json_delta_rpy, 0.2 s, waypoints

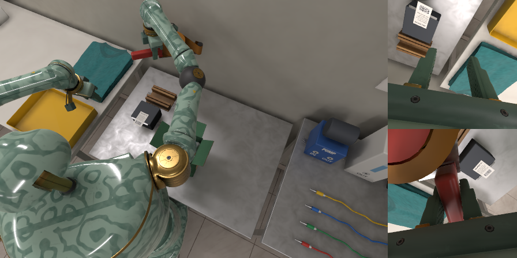R 599 -301 1100, -2 14 -99, -100 -5 1, 22. L 476 -10 1085, 16 -12 -98, 54 84 -2, 44. Base. Camera -130 -261 1887, 39 -11 -91, -31 -95 -2

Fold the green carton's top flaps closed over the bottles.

{"right": {"position": {"x": -1.2, "y": -0.4, "z": 2.2}, "rotation": {"roll": -0.4, "pitch": 0.1, "yaw": 0.0}, "grip": 0.00}, "left": {"position": {"x": -1.1, "y": 0.2, "z": 0.5}, "rotation": {"roll": -0.1, "pitch": 0.0, "yaw": 0.0}}, "base": {"forward": -8.8, "left": 5.8, "turn_left": -2.2}}
